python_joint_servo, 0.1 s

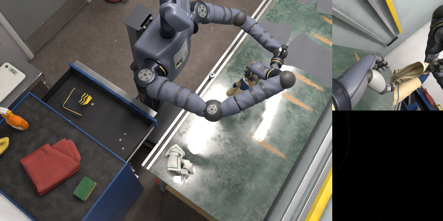R joints 95 2 -69 55 132 -112 -82, 462 47 378, -16 7 -99, -89 43 17, 0, tips 17 46 122, 21 60 125, 4 59 125, -12 54 122, -27 56 109. L joints 43 46 -45 82 144 -62 3, 525 126 257, -52 -85 -5, -85 52 0, 49, tips 15 -15 124, 21 -79 125, 4 -79 125, -13 -79 122, -27 -82 109. Torso joints 713. Base. Camera 485 -710 1581, -21 32 -92, 86 52 -2
right.servo_j([1.656, 0.034, -1.205, 0.961, 2.305, -1.960, -1.436])
right.gripper.move(0.000)
right.move_thumb(0.017, 0.046, 0.122)
right.move_index(0.021, 0.060, 0.125)
right.move_middle(0.004, 0.059, 0.125)
right.move_ring(-0.012, 0.054, 0.122)
right.move_little(-0.027, 0.056, 0.109)
left.servo_j([0.757, 0.798, -0.781, 1.432, 2.519, -1.082, 0.050])
left.gripper.move(0.049)
left.move_thumb(0.015, -0.015, 0.124)
left.move_index(0.021, -0.079, 0.125)
left.move_middle(0.004, -0.079, 0.125)
left.move_ring(-0.013, -0.079, 0.122)
left.move_little(-0.027, -0.082, 0.109)
torso.move(0.713)
base.move(0.000, 0.000, 0.000)

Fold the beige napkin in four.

right.move_thumb(0.017, 0.058, 0.116)
right.move_index(0.020, 0.048, 0.121)
right.move_middle(0.004, 0.054, 0.123)
right.move_ring(-0.012, 0.053, 0.122)
right.move_little(-0.027, 0.057, 0.109)
left.servo_j([0.755, 0.797, -0.782, 1.439, 2.517, -1.076, 0.051])
left.move_thumb(0.015, -0.016, 0.124)
left.move_ring(-0.013, -0.080, 0.122)
